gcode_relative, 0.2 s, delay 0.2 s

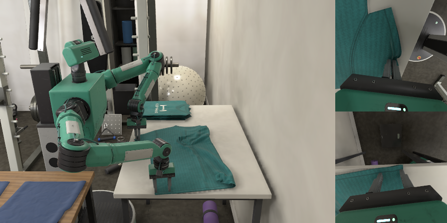R 499 -411 814, 1 0 -100, -99 -14 -1, 50. L 330 72 815, 0 1 -100, -100 -7 0, 4. Base. Camera 570 -1511 1657, -3 92 -39, 100 3 -2

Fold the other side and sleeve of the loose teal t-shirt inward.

T1 G91 G1 X1.2 Y0.6 Z1.0 A0.0 B0.0 C0.0 S42.7
T2 G91 G1 X0.0 Y0.0 Z0.0 A0.0 B0.0 C0.0 S0.0
